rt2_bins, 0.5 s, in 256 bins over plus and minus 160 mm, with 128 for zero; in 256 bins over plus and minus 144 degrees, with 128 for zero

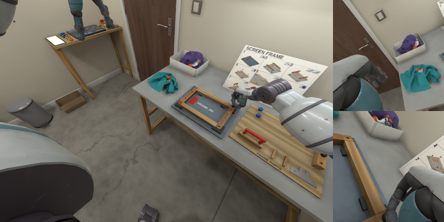R 818 -120 53, 0 0 -100, 90 43 1, 0, tips 24 52 132, 28 67 134, 9 55 83. L 539 517 446, 0 0 -100, -100 0 0, 119, tips 21 13 152, 30 -130 154, 6 -130 154. Base. Camera 194 35 603, 55 29 -78, 46 -89 0

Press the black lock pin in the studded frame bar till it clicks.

0 128 128 127 128 128 128 255 128 128 128 128 128 128 128 129 125 128 128 128 128 128 128 0 128 128 128 128 128 128 128 128 128 128 128 128
